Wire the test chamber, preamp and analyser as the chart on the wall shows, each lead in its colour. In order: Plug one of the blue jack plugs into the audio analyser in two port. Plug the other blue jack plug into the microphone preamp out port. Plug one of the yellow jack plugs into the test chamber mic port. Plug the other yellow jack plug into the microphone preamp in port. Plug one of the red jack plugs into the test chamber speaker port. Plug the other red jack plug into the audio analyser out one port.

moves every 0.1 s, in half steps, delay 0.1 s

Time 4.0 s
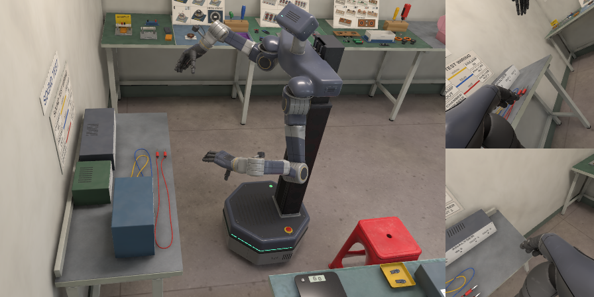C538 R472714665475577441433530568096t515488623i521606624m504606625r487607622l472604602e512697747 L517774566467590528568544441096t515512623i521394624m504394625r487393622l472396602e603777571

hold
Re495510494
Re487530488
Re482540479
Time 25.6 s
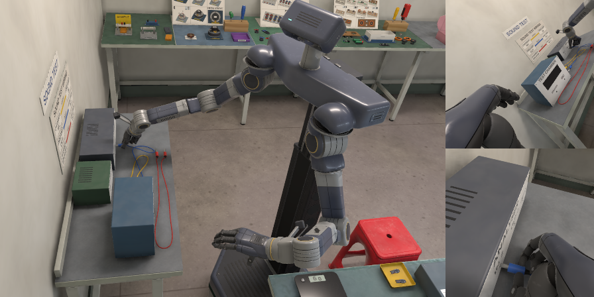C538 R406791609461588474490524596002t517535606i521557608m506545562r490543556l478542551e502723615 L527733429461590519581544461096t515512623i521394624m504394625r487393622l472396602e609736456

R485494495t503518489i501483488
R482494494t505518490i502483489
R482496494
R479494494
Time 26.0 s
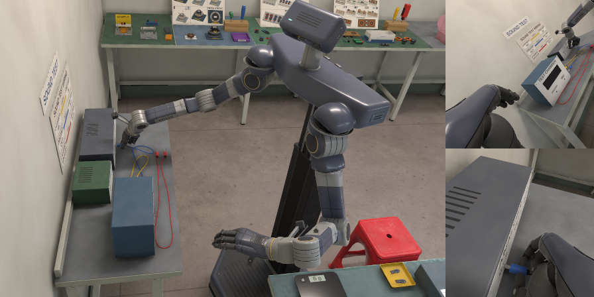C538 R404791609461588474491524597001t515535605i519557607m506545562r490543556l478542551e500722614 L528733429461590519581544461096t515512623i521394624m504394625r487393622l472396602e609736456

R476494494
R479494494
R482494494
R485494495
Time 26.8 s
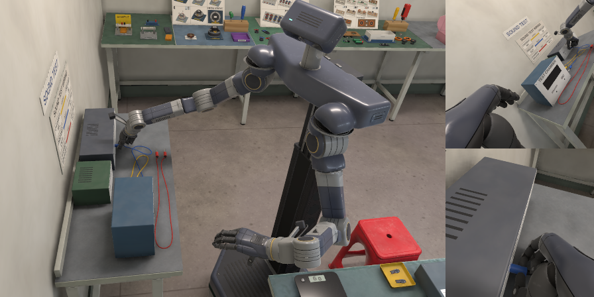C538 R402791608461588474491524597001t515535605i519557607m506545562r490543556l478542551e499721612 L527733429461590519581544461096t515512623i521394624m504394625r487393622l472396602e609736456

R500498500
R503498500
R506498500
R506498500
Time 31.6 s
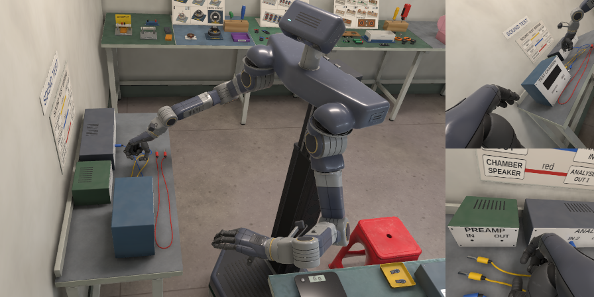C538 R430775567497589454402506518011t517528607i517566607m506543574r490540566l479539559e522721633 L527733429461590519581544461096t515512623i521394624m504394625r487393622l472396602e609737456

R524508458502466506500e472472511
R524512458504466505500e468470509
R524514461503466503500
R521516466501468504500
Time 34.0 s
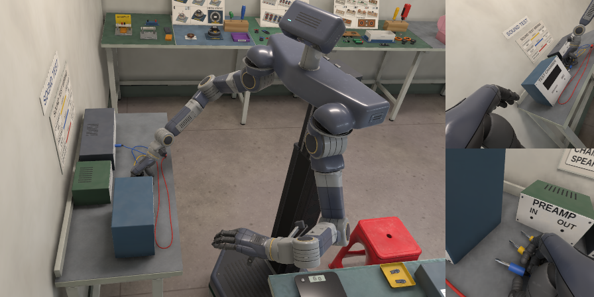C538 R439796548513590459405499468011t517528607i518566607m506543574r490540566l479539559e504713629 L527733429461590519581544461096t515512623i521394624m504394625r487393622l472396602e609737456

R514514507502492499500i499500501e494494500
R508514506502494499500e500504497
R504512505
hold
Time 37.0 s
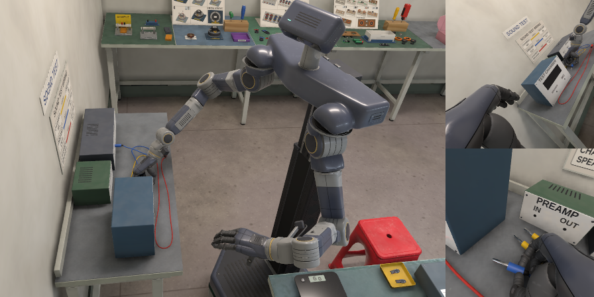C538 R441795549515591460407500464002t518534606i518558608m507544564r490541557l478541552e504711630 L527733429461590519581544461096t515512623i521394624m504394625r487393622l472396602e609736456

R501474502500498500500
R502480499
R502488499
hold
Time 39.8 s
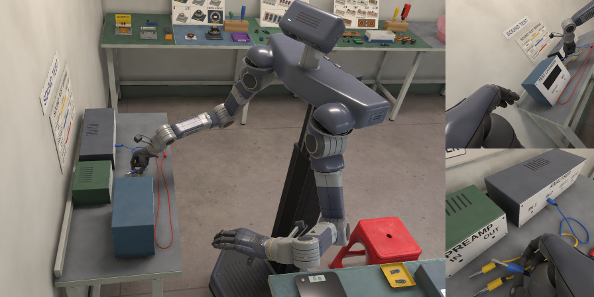C538 R430783557474585454447527580002t518534606i519557608m507545563r490543556l478542551e518736608 L527733429461590519581544461096t515512623i521394624m504394625r487393622l472396602e609737456

R491512505496536493500e470494478
R493512504498532494500e472494479
R493510501498530494500e473492481
R489514499496524495500e470490481
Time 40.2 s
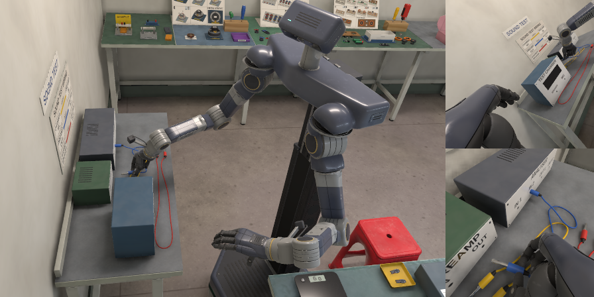C538 R427786558467585460471532590002t518534606i519557608m507545563r490543556l478542551e512735603 L527733429461590519581544461096t515512623i521394624m504394625r487393622l472396602e609737456

R483520499497518497500
R484518500
R487512500
R493506501500500500500
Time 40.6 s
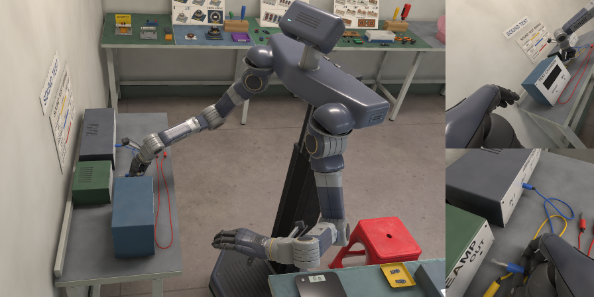C538 R424790558465586462482533592002t518534606i519557608m507545563r490543556l478542551e508733600 L527733429461590519581544461096t515512623i521394624m504394625r487393622l472396602e609737456

hold
hold
hold
R497500500500502500500
R493500498500504500500
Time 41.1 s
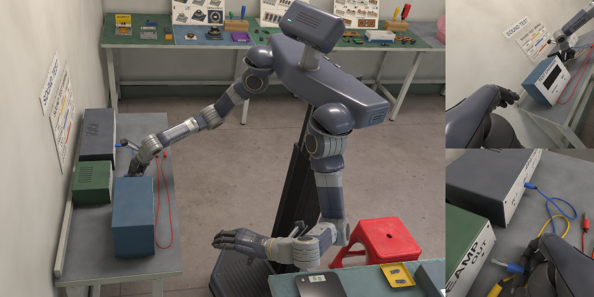C538 R423790558465586462482533593002t518534606i519557608m507545563r490543556l478542551e507733600 L527733429461590519581544461096t515512623i521394624m504394625r487393622l472396602e609737456

R492498499500504500500
R492498499500504500500
R492498499500504500500
R492498499498504501500
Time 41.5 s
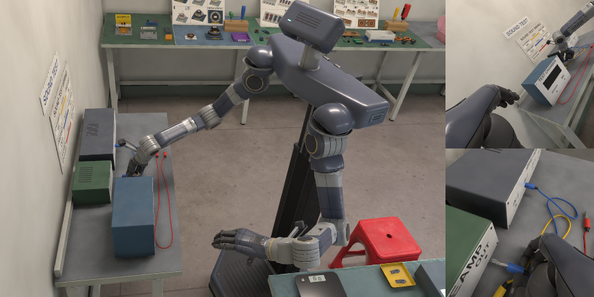C538 R421791557464586463485533593002t518534606i519557608m507545563r490543556l478542551e505732599 L527733429461590519581544461096t515512623i521394624m504394625r487393622l472396602e609737456

R492498499
R492500499
R493498501
R494498500
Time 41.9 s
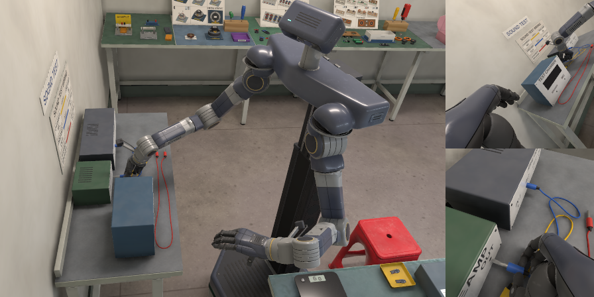C538 R418791557463585464486534593002t518534606i519557608m507545563r490543556l478542551e503731597 L527733429461590519581544461096t515512623i521394624m504394625r487393622l472396602e609737456

R494498500
R494498500
R497498500
R498498501
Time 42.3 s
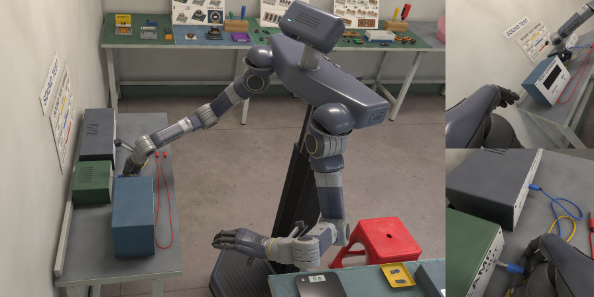C538 R417790557463585464486534593002t518534606i519557608m507545563r490543556l478542551e502730597 L527733429461590519581544461096t515512623i521394624m504394625r487393622l472396602e609737456

hold
hold
hold
R500498500
R496496498502500499500
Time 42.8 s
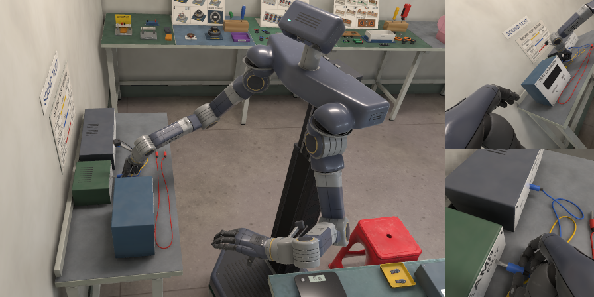C538 R417790557463585464486534593002t518534606i519557608m507545563r490543556l478542551e502730597 L527733429461590519581544461096t515512623i521394624m504394625r487393622l472396602e609737456

R493496498
R492496499
R489498499t503511495i502490494
R487498498t503513494i502488493
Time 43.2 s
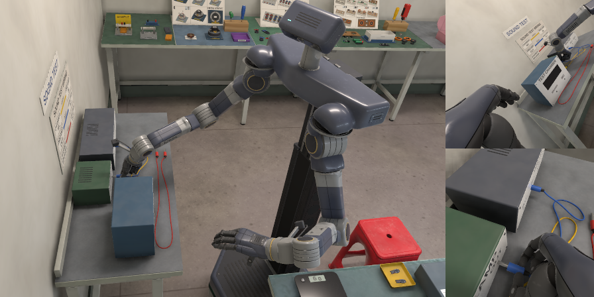C538 R415790556464586464487533593002t518534606i519557608m507545563r490543556l478542551e500729595 L527733429461590519581544461096t515512623i521394624m504394625r487393622l472396602e609737456

R487496498t503514493i502486492
R487496498t503516492i502484490
R487496498t503517490i502482488
R486496496t504518489i503482487
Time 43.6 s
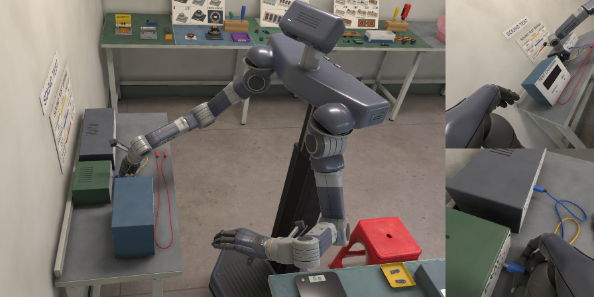C538 R413790556464586464487533593001t517535606i518557608m507545563r490543556l478542551e498728594 L527733429461590519581544461096t515512623i521394624m504394625r487393622l472396602e609737456

R485496497i504483488
R482494497
R479494497
R478494496
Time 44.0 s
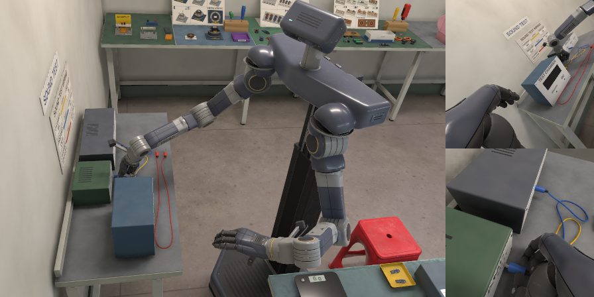C538 R412791556464586464487533593001t517535605i518557608m507545563r490543556l478542551e497727593 L528733429461590519581544461096t515512623i521394624m504394625r487393622l472396602e609736456

R479494494
R480494496
R483494496
hold
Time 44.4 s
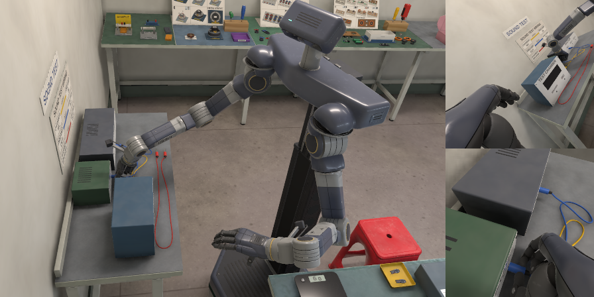C538 R409791556464586464487533593001t517535605i518557608m507545563r490543556l478542551e495725592 L527733429461590519581544461096t515512623i521394624m504394625r487393622l472396602e609736456

R493494498
R496494498
R499496498
R502496499
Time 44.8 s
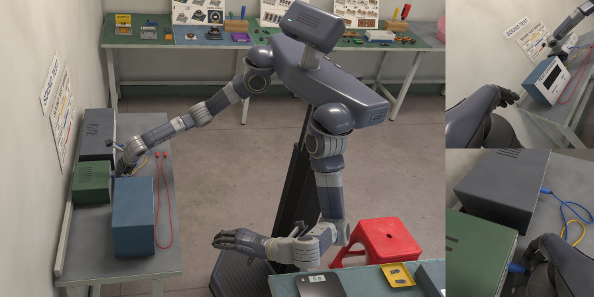C538 R410791556463586464487533593001t518535606i518557608m507545563r490543556l478542551e496726592 L527733429461590519581544461096t515512623i521394624m504394625r487393622l472396602e609737456

R504496499
R506498500
R507498502
R508498501
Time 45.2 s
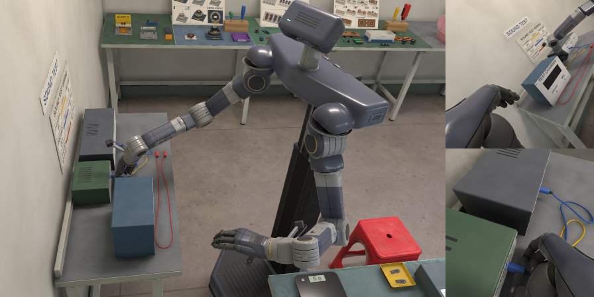C538 R410791556463586464486533593001t519535606i518557608m507545563r490543556l478542551e496726593 L527733429461590519581544461096t515512623i521394624m504394625r487393622l472396602e609737456

hold
hold
R503498500
hold
hold
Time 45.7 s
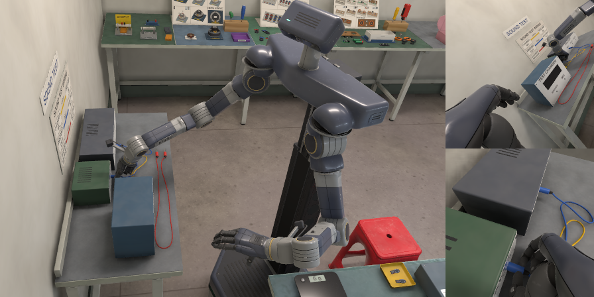C538 R410791556464586464486533593001t519535606i518557608m507545563r490543556l478542551e496726593 L527733429461590519581544461096t515512623i521394624m504394625r487393622l472396602e609737456

hold
R501498502500500500500
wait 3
Rt502513493i503487492
Rt501504498i501496498
Rt500499500i500501500
Rt501497501i500502500
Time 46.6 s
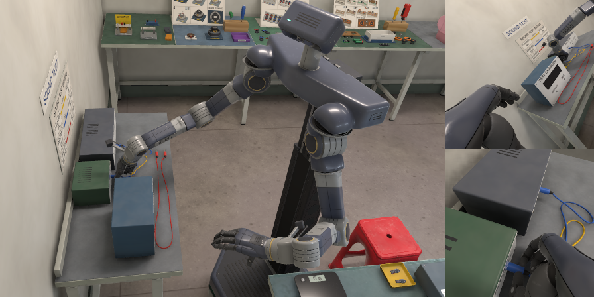C538 R410791556464586464486533593001t519535606i518557608m507545563r490543556l478542551e496726593 L527733429461590519581544461096t515512623i521394624m504394625r487393622l472396602e609737456

Rt500496500i499503500
Rt500495500i499504500m500500501r500500501
Rt499494501i499507499m500499505r500500503l500500503
Rt499497500m500500506r500498506l501498505
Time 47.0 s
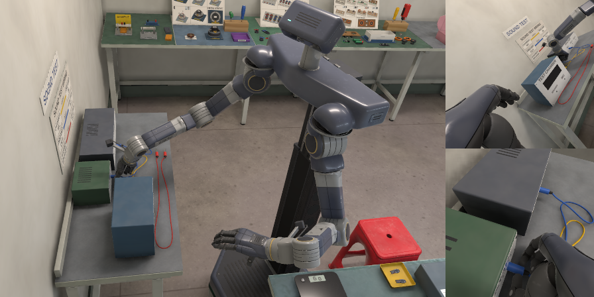C538 R410790556464586464486533593007t519531606i518561608m507545563r490543556l478542551e496726593 L527733429461590519581544461096t515512623i521394624m504394625r487393622l472396602e609737456

Ri500503500m500500506r500496505l501497506
Rm500500505r500498505l500498503
Rm500499505r500498503l500500502
Rr500500502l500500502
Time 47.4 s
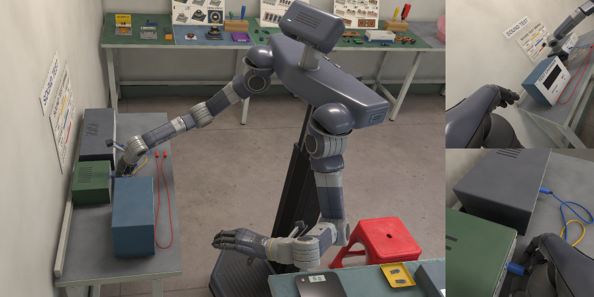C538 R410790556464586464486533593013t518527606i518566608m507545570r490540562l478539557e496726592 L527733429461590519581544461096t515512623i521394624m504394625r487393622l472396602e609737456

Rr500500502
Rl501499502
R504496502m500500501r500500502
R508488506r500500501
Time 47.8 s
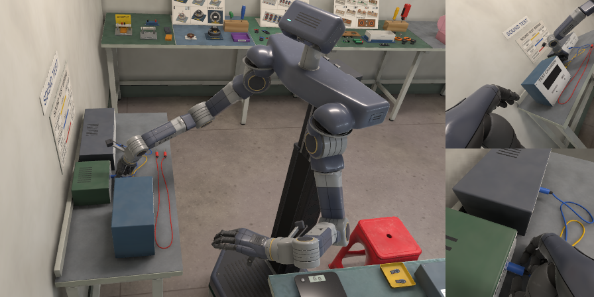C538 R410790556464586464486533593012t518527606i518566608m507544573r490540565l478539559e496726592 L527733429461590519581544461096t515512623i521394624m504394625r487393622l472396602e609737456

R512478511
R512470511501492502500
R511468509503482503500
R511474506504476505500
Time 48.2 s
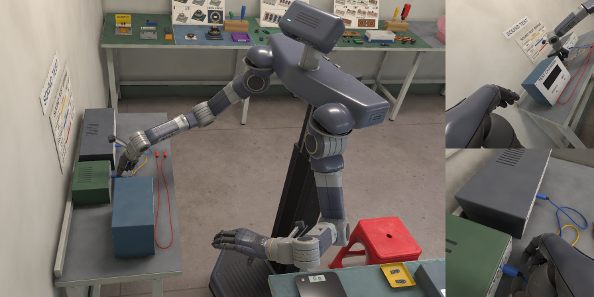C538 R412784558465586463480532593012t518527606i518566608m507544574r490540566l479539559e499728597 L527733429461590519581544461096t515512623i521394624m504394625r487393622l472396602e609737456

R511480504504470507500
R511482501505466509500
R514484498507464508500e523506530
R516484497505464506500e522504531
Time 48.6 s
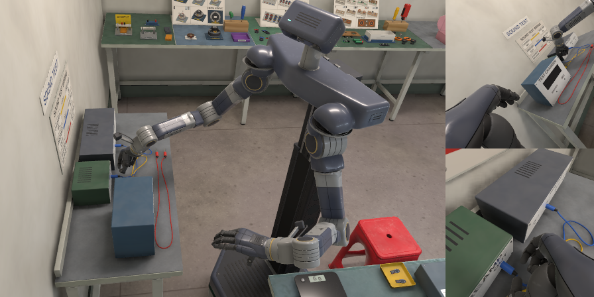C538 R414781558469586458459527587012t518527606i518566608m507544574r490540566l479539559e504730602 L527733429461590519581544461096t515512623i521394624m504394625r487393622l472396602e609737456

R517486496504464507500e524506527
R517486496504464507500
R517486496504464507500
R519490494505464506500
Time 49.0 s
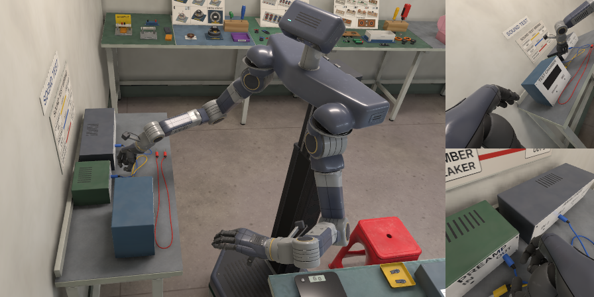C538 R419778556478586454432521570012t518527606i518566608m507544574r490540566l479539559e511732609 L527733429461590519581544461096t515512623i521394624m504394625r487393622l472396602e609737456

R519492494505466506500
R520494493505466509500e518500524
R520494493504464507500
R520496493505464506500
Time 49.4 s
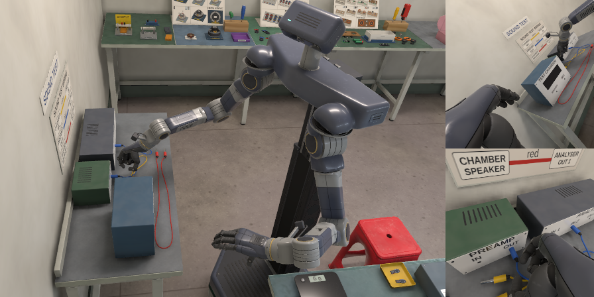C538 R423776554486587452414514550012t518527606i518566608m507544574r490540566l479539559e515732615 L527733429461590519581544461096t515512623i521394624m504394625r487393622l472396602e609737456

R520498493505464506500
R519500491504464507500
R518504493504464507500e502484527
R519508491507464508500e498480528
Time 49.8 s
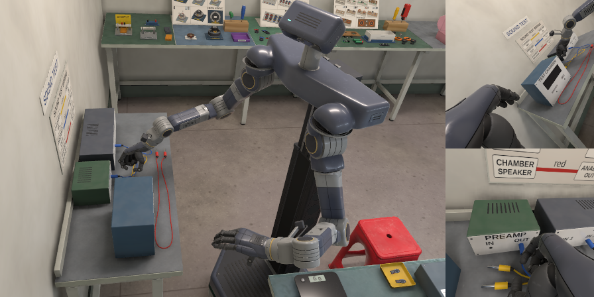C538 R427777552494588453404508528012t518527606i518566608m507544574r490540566l479539559e518731618 L527733429461590519581544461096t515512623i521394624m504394625r487393622l472396602e609737456

R519510494505466506500e494478526
R516512494504466507500e488476526
R510514496504468507500
R509522498504474505500
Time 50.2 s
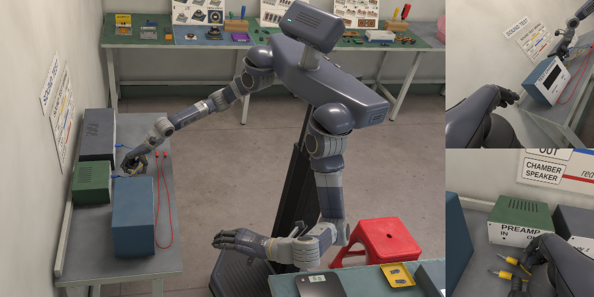C538 R431779551501590456400502502012t518527606i518566608m507544574r490540566l479539559e516726624 L527733429461590519581544461096t515512623i521394624m504394625r487393622l472396602e609737456

R506528498503482503500
R504528499501490502500
R503524500
hold
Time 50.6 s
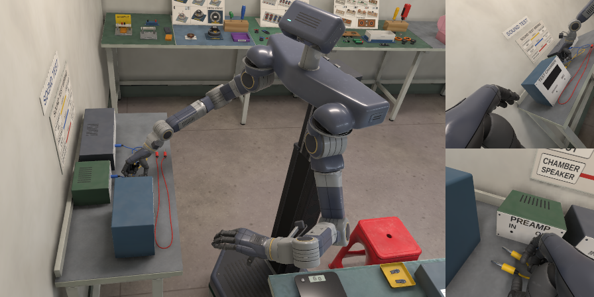C538 R432786551504591458401500490012t518527606i518566608m507544574r490540566l479539559e514723626 L527733429461590519581544461096t515512623i521394624m504394625r487393622l472396602e609737456

R503502500
hold
hold
R498504494498512501500
R494512487498522501500
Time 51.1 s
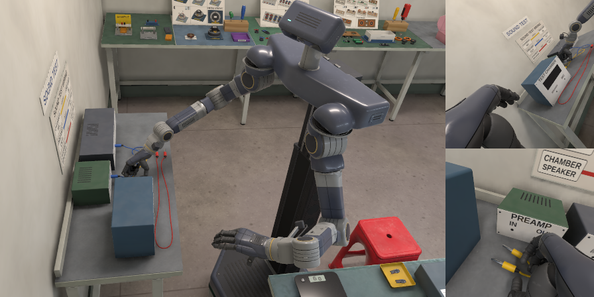C538 R432786551504591458401500490012t518527606i518566608m507544574r490540566l479539559e514724626 L527733429461590519581544461096t515512623i521394624m504394625r487393622l472396602e609737456

R493514482500528500500
R491516481500532500500
R491518484500530500500
R494520487500524500500
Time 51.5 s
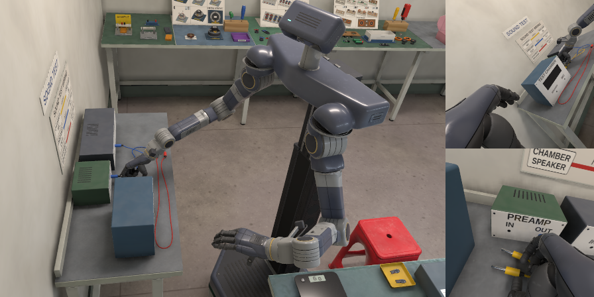C538 R429790546495590458401500513012t518527606i518566608m507544574r490540566l479539559e520735612 L527733429461590519581544461096t515512623i521394624m504394625r487393622l472396602e609737456

R498520494500516500500
R502518499498504501500e499502490
R505512503498486501500e489488518
R510508505501472502500e476474537
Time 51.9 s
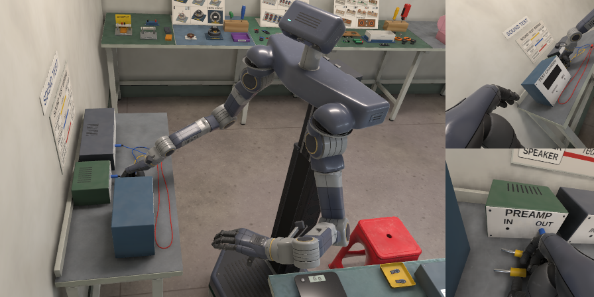C538 R428794545491590458402500522012t518527606i518566608m507544574r490540566l479539559e521737609 L527733429461590519581544461096t515512623i521394624m504394625r487393622l472396602e609736456

R511506506501466502500e467464544
R512506508500464500500
R512506508499466498500
R509508508499470498500
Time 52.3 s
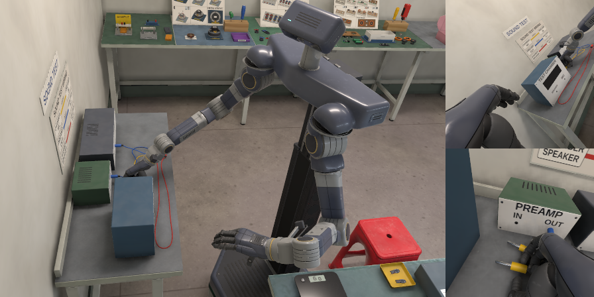C538 R431796546501591458400500497012t518527606i518566608m507544574r490540566l479539559e514729618 L527733429461590519581544461096t515512623i521394624m504394625r487393622l472396602e609737456

R504508505500480500500
R503506503500490500500
R504504502
R503504500
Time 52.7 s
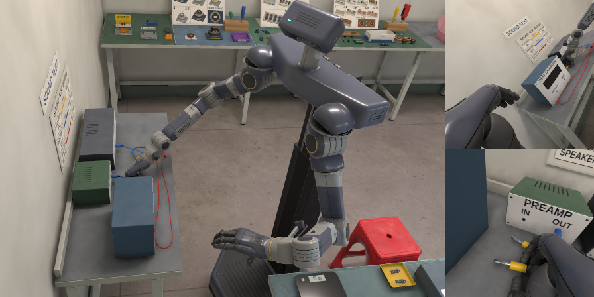C538 R432798547507590458402500482012t518528606i518566608m507544574r490540566l479539559e505719623 L527733429461590519581544461096t515512623i521394624m504394625r487393622l472396602e609737456

Rt499500501m499499500
Ri499500500
hold
R503504500
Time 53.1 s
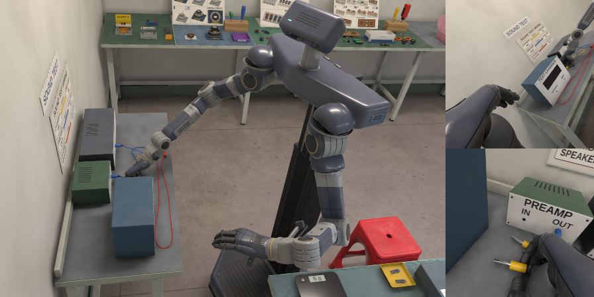C538 R432798547508590458402500481012t518528606i517566608m506543574r490540566l479539559e505719623 L527733429461590519581544461096t515512623i521394624m504394625r487393622l472396602e609737456

Rm500500501
hold
Rt498500501
Rm500501500r500501500
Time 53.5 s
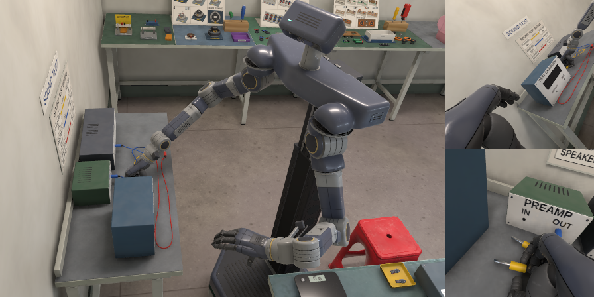C538 R432798547508590458402500481011t518528606i517566608m506543574r490540566l479539559e505719623 L527733429461590519581544461096t515512623i521394624m504394625r487393622l472396602e609737456

hold
Rt499505500i500495500
R503506500
Rt500505500i501495500
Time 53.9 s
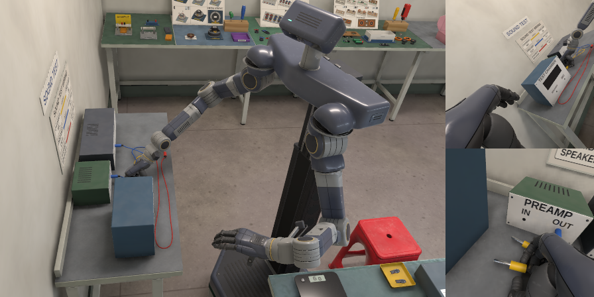C538 R432798547508590458402500481010t518529606i517565608m506543574r490541566l479539559e505719623 L527733429461590519581544461096t515512623i521394624m504394625r487393622l472396602e609737456

hold
Ri500501500
hold
Rt499502500r500499500
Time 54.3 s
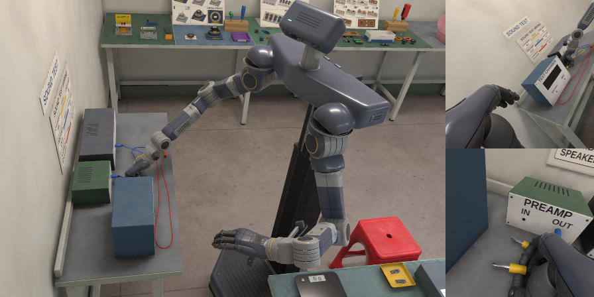C538 R432798547508590458402500481005t518532606i518562608m506544574r490541566l479539559e505719623 L527733429461590519581544461096t515512623i521394624m504394625r487393622l472396602e609737456

Rt499503500
hold
Rt499503500
hold
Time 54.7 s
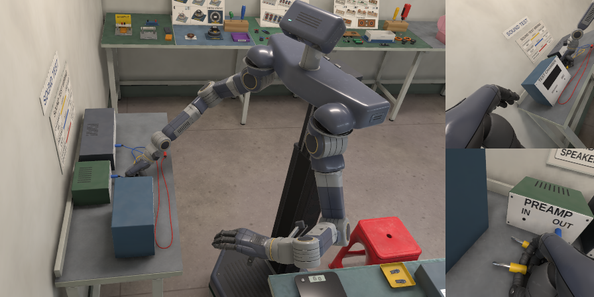C538 R432798547508590458402500481004t518534606i518563607m506544574r490540566l479539559e505719623 L527733429461590519581544461096t515512623i521394624m504394625r487393622l472396602e609737456

Rt499499500i500499500
Rt500502498i501495498m500500498r500501498l500501498
Rt500506497i501492497m500500497r500500497l501500497
Rt500508496i501492496
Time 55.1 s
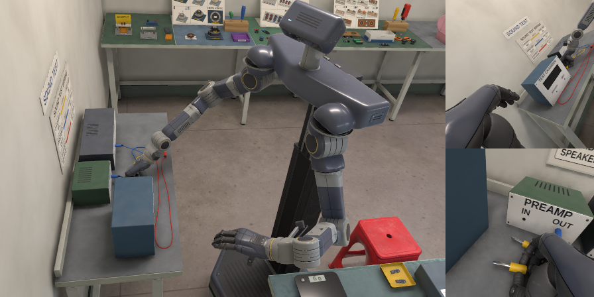C538 R432798547508590458402500481003t518535606i518562607m506544574r490540566l479539559e505719623 L527733429461590519581544461096t515512623i521394624m504394625r487393622l472396602e609737456

Ri501493497m500500497r500500497l501500497
Rm500500497r500500497
Rl500500498
R503502500t500507497m501500497r500500497l500500498
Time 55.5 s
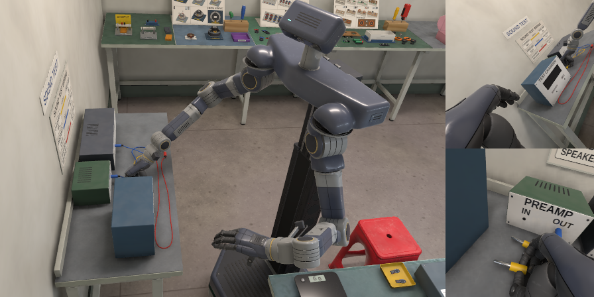C538 R432798547508590458402500481001t519536605i518560606m506544569r490540561l479539555e505719623 L527733429461590519581544461096t515512623i521394624m504394625r487393622l472396602e609737456

hold
R503498500i501493498m500500497r500501497l500501498
R503494500
R503488500t500506498i501494498m500500497r500501498l500501498
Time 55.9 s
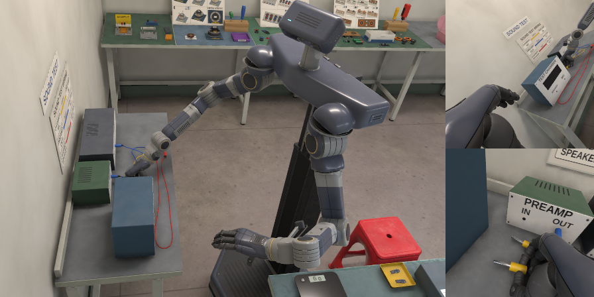C538 R432798547508590458402500481001t518536605i518560607m506544566r490541558l479540553e505719623 L527733429461590519581544461096t515512623i521394624m504394625r487393622l472396602e609737456

R503480500t500504499i501496499
R501474502t500503499i501497499m500501498r499501499l500501499
R501470502i500497499
R502472499r499502499e497488508
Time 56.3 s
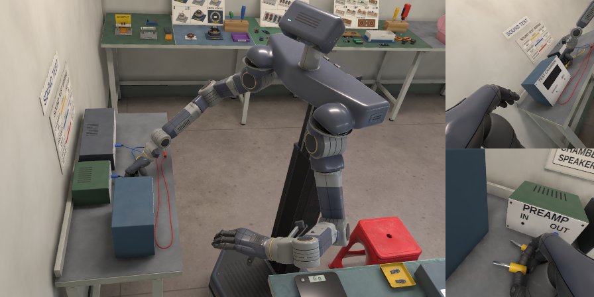C538 R432793547508590458402500481002t518536606i519560607m506545563r490541557l478541551e506718625 L527733429461590519581544461096t515512623i521394624m504394625r487393622l472396602e609737456

R502478499
R503486500
hold
hold
